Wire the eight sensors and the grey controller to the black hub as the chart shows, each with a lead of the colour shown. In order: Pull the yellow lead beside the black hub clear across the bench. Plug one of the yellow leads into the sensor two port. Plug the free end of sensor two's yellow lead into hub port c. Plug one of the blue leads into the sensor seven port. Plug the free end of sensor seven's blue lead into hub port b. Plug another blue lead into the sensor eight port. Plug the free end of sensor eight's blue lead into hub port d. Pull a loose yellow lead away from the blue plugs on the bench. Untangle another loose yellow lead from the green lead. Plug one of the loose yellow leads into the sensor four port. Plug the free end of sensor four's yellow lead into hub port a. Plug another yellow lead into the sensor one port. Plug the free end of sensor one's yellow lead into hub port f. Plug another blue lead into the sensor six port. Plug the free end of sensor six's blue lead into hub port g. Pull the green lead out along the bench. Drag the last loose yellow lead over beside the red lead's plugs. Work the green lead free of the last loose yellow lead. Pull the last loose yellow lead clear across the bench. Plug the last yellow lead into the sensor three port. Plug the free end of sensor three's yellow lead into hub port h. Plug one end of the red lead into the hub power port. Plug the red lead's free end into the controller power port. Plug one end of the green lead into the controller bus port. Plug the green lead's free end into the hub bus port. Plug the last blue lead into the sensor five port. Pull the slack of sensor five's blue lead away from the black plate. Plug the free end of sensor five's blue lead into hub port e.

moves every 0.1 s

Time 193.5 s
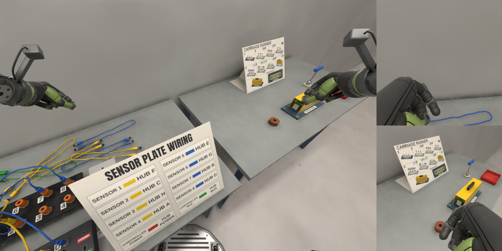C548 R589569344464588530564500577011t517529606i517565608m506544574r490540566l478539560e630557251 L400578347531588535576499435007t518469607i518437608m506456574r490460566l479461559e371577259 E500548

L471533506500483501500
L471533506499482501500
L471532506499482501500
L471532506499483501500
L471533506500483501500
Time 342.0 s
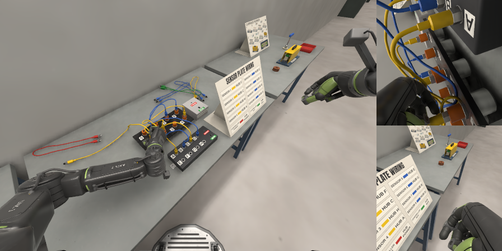C548 R589568344464588530564500577011t517529606i517565608m506544574r490540566l478539560e630557251 L453631355428541556439501421011t518472607i517434608m506457570r490459563l479461559e402601283 E500548

Lm500500504
Lr500500502
L502497497t500500499
L509490491i500500499r500500501e505499506
L516481487i500501500
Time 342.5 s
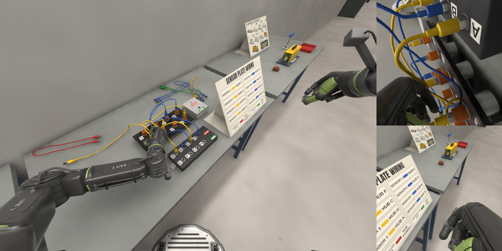C548 R589568344464588530564500577011t517529606i517565608m506544574r490540566l478539560e630557251 L456628353428541556439501421012t517472606i517433607m506457574r490460566l479461559e402601284 E500548

L517468486
L513459488i500502500
L509454492
L505456495e508487516
L503465497i500501500
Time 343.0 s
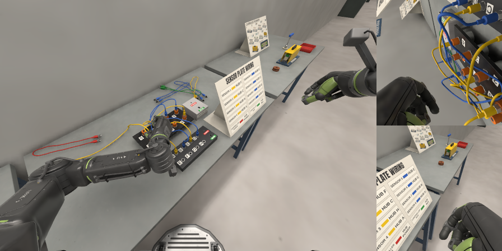C548 R589568344464588530564500577011t517529606i517565608m506544574r490540566l478539560e630557252 L462607348428541557438501421011t517472606i517434608m506457574r490460566l479461559e407598291 E500548

L501475498
L499488498
L499496499
L499499499
hold
Rt500498500i500502500 L498498499500499499500
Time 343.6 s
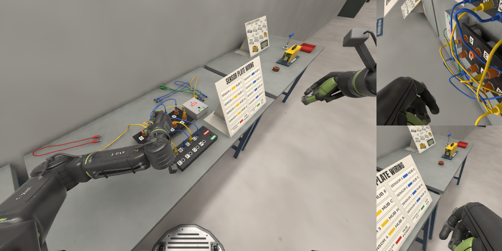C548 R589569344464588530564500577011t517529606i517565608m506544574r490540566l478539560e630557251 L462602348428541556439501421011t517472606i517435608m506457574r490460566l479461559e408596293 E500548

L493495499500497495500
L488492499500494490500
L484489499500492486500
L482487499501491484500
L482487499501490484500
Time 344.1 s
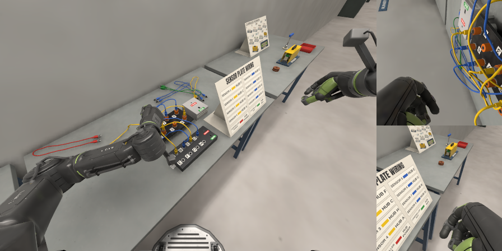C548 R589569344464588530564500577014t517527606i518567608m506544574r490540566l478539560e630557251 L455598348432556547451514414011t517472606i517435608m506457574r490460566l479461559e405596291 E500548

L481487498500490484500
L481486498500491484500
L481486498501491484500
L481487499501490484500e492497496
L481487499500490484500
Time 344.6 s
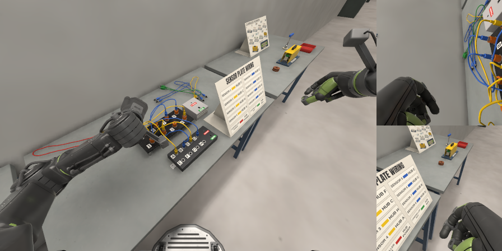C548 R589569344464588530564500577014t517527606i518567608m506544574r490540566l478539560e630557251 L446592347445576536474526407011t517472606i517435608m506457574r490460566l479461559e401596288 E500548

L481486499500491484500
L480487498500491485500
L480488498501490485500
L480488498501490484500
L480487498500490484500
